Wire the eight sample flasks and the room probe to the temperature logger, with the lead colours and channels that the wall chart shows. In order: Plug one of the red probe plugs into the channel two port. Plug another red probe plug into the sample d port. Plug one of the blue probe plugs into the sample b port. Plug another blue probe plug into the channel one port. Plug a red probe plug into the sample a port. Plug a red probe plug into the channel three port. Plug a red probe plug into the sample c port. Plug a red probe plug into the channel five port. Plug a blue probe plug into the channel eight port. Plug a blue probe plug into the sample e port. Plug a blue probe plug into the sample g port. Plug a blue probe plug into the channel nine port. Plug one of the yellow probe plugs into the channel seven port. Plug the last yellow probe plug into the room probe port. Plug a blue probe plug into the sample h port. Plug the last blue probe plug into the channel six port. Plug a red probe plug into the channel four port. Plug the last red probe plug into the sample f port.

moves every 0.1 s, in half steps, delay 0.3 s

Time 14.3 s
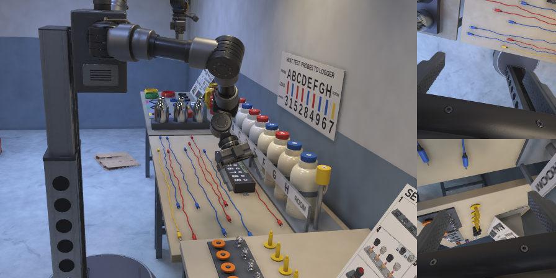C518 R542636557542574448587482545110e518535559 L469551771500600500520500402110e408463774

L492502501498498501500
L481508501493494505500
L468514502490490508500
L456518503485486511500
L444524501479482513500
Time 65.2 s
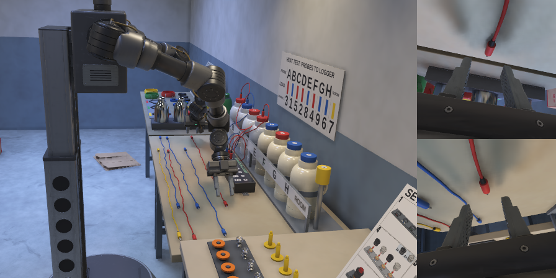C518 R527665596514575436598499521042e509564608 L489665792488576564402500481043e467563764

R504518498 L498516501
R504520500500500500490 L498520501
R503524501 L498524501
R501524502 L500524500
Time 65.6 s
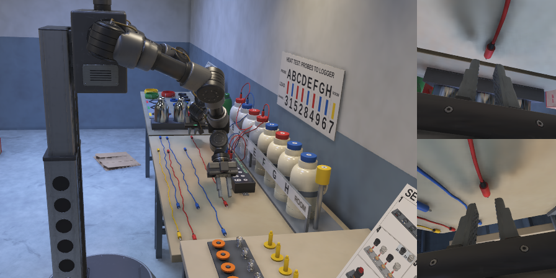C518 R528668596514575436598500521016e508566608 L489668793487576564402500480016e467565763

R500518500 L500518500e491520495
R499510498 L500510500e489516500
R499504498e498508494
hold
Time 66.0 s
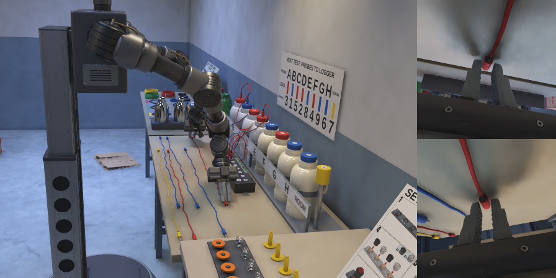C518 R528672596514575436598500521015e505570610 L489672793487576564402500480016e467569761

hold
R500500500500500500485 L500500500502500499484
L500500500
hold
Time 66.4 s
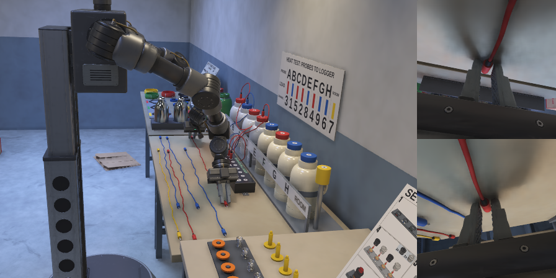C518 R528673596514575436598500521015e505571609 L489673793487576564402500480016e466570761

hold
hold
hold
R503490501504502498500 L504486498497498497500
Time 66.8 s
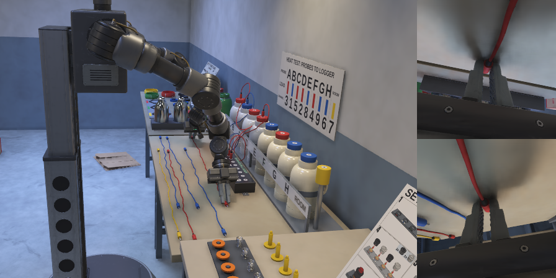C518 R528673596514575436598500521011e505571609 L489673793487575565402500480011e466570761

R505476502509504496500 L507468497491496493500
R512454504519510492500 L514438497486492486500
R515436505527514491500 L519416494481488480500
R518422508530516490500 L526400494478484477500
R520420511530516490500 L527398493476484478500
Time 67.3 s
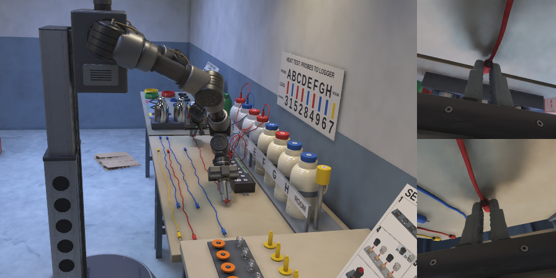C518 R529668596514579441598495517011e510565604 L490666792489579560403504477011e464563768

R521418515531518487500 L534394493475484476500
R521420515531518487500 L536396492475482476500e458428545
R524420516530518490500 L539398489473482476500e459432538
R525420518530518490500 L541398485473482476500e463442530
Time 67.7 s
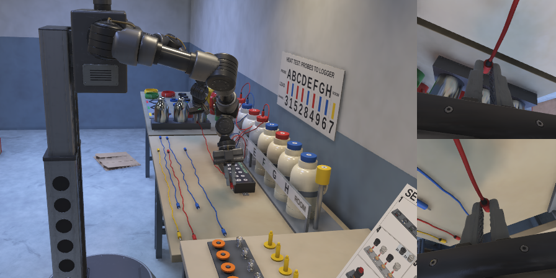C518 R533651599516589458599484503011e519547586 L496645791498589545408516465011e455546782

R524424522530518488500 L543400484475482476500e465450525
R526428526528518489500 L547406483475482476500
R526430531528520489500 L552410479475484476500
R527432534528520489500e494454464 L556412477476484478500
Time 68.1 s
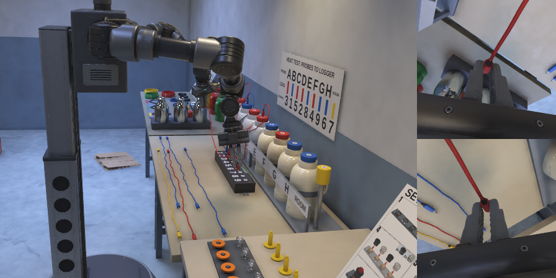C518 R538634603520595476596477486011e520533571 L505623788510596528417523449011e447533789

R527436541528520489500 L558416474475482476500e493470503
R525442546528520489500 L562422468475480476500e494474502
R526448552530520488500 L567426462475482476500
R524458557527520487500 L567438457476482478500
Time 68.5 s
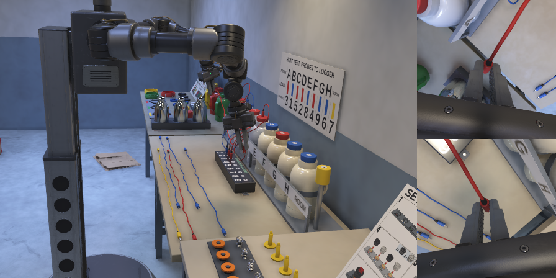C518 R544620610526596492591473467011e519524563 L516605783524596512429526435011e443527791

R525466566527520487500 L571446451475482476500
R521476573529520486500 L572456449475482476500
R517488579529520486500 L570468443476482478500
R513496585531520485500 L567476438476484478500
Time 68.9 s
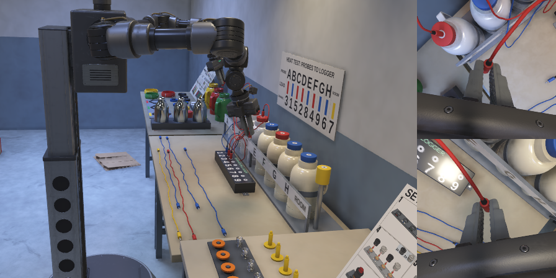C518 R549610623535594507582474449011e519521563 L531591774540592499443524421011e445524790

R510508589531520487500 L563486433476484478500
R507516590531520487500e506542541 L560494430476484479500
R503526592531520487500e504550546 L555504430479486480500e520526485
R499532591533518484500e499560546 L551510429479488480500e518530486
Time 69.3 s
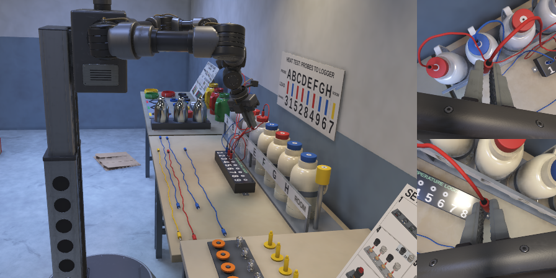C518 R553609640545587521570479432011e520527569 L545585761554583490457517411011e450527787

R496538590533518486500e496568543 L543514431480488482500e518536486
R491542584531516487500e493572540 L537518431481488484500e517540484
R479546569528514489500e488570535 L532522441483490485500
R463550547522510491500e486564525 L527528456487494488500
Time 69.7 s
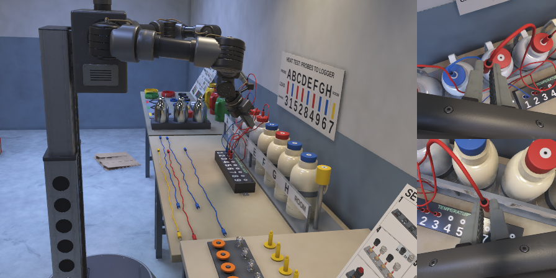C518 R553616660557576532558491419011e520539579 L556587746566573483468507405011e454534784

R444556523515506494500e487556512 L525534477
R435562501e487550505 L521538494497498497500
R449574493e488542507 L514542498
R472584494e487538516 L507546501
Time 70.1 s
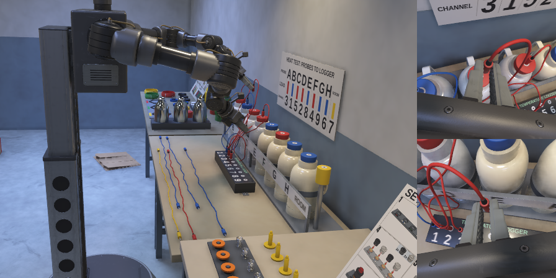C518 R546626671564566539551501414011e518552585 L563593737572566480473500404011e458541780

R493590499e486536523 L503544501
R504590500e484536528 L500544500
R509568501 L500534500
R504542500 L500520500
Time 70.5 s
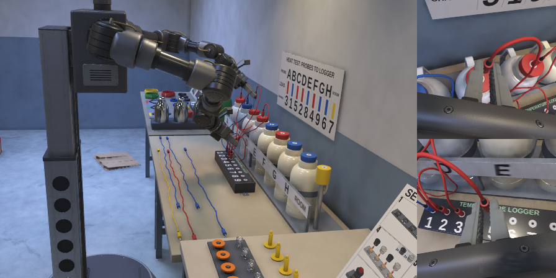C518 R539644670565566539550501414011e515561588 L565602736573566480474500403011e459547778

R502520499 L497508499
hold
hold
hold
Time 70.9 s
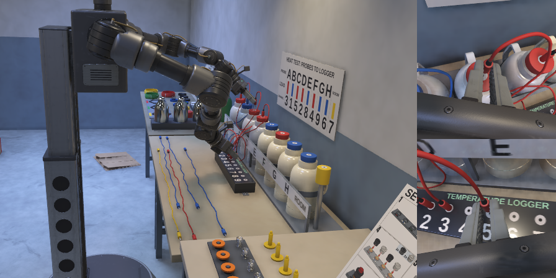C518 R540654670565565539551501414011e512566591 L565607736573566480474500403011e459549778

hold
hold
hold
R500504500 L500504500
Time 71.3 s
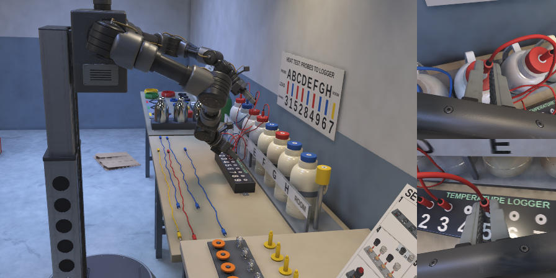C518 R540654670565566539551501414011e512566591 L565607736573566480474500403011e459549778

R498510501 L499508503
R498512501 L498512501
R500510500 L500510500
R499508498e494516492 L500508500
R499510498e493520488 L500508500
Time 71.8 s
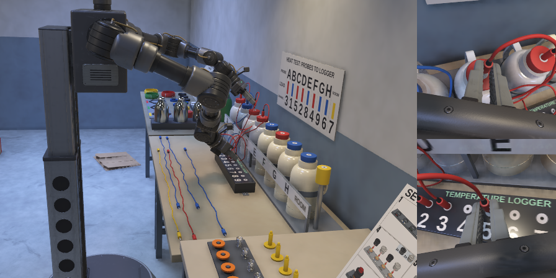C518 R540656670565566539551501414011e512567592 L565609737573566480474500403011e459550778

R499512498 L499512498
R500514500 L499514498
hold
hold
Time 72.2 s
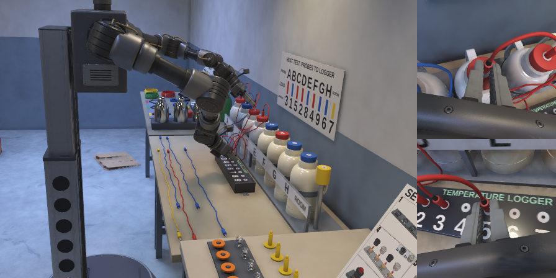C518 R540657670565565539551502414011e510570591 L565611737573566480474500403011e459551777

hold
R499514498 L500516500
R499520498 L500524500
R499524498 L500530500
R499528498 L500534500
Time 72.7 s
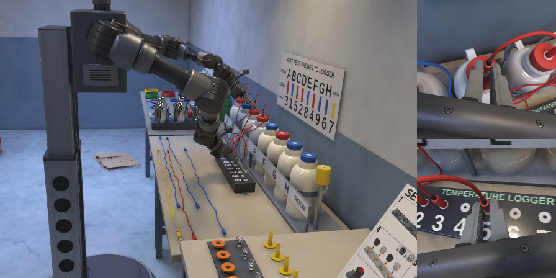C518 R540658670565565539551502414011e510571591 L565611737573565480474500403011e459552777

R500530500 L502536499500502504500
R500524500 L502534499
R499524498 L500532500
R499522498498498505500e494514492 L500530500
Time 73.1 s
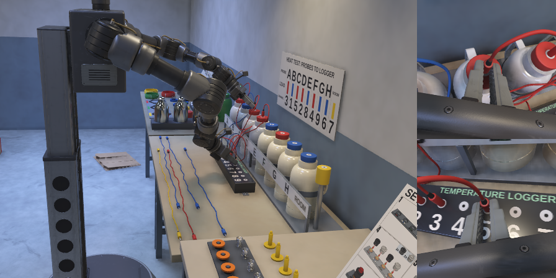C518 R540661670566564540550501414011e509573592 L565614737575563480474500403011e458555777

R499516498e495514489 L500522500
R500506500e498508486 L500512500
R499502498 L500504500
R499498498 L500498500
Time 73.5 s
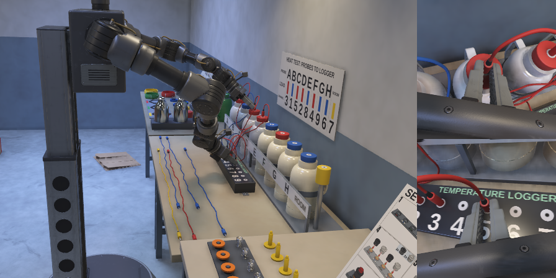C518 R540661670566563540550502414011e508574591 L565614737575563480474500403011e458555777

hold
R497500499 L500500500
hold
hold
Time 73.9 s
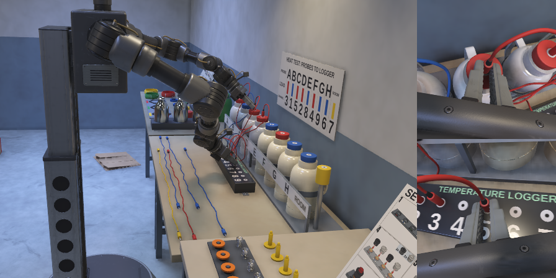C518 R541661670565565540551502414011e509574589 L565614737573565479473499404011e459554777

R497502499500500500511 L500500500500500500512
hold
hold
hold
